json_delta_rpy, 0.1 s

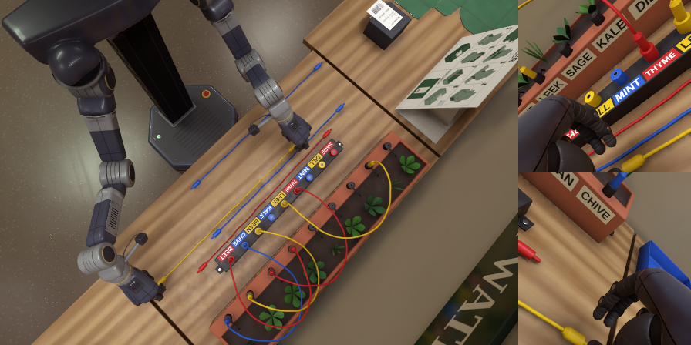R 575 -513 918, 5 -9 -99, 100 0 5, 21, tips 15 29 124, 23 65 125, 6 65 125, -10 40 66, -22 39 60. L 566 120 917, 4 9 -99, -100 -5 -5, 22, tips 15 -28 124, 24 -65 125, 6 -65 125, -10 -40 66, -21 -39 60. Base. Camera 690 -199 1932, -13 16 -98, 71 70 2

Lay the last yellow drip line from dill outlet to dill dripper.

{"right": {"position": {"x": 1.1, "y": 0.6, "z": -11.1}, "rotation": {"roll": 0.1, "pitch": 0.1, "yaw": 0.5}}, "left": {"position": {"x": 1.1, "y": 0.4, "z": -7.5}, "rotation": {"roll": 0.1, "pitch": 0.0, "yaw": -1.0}}}
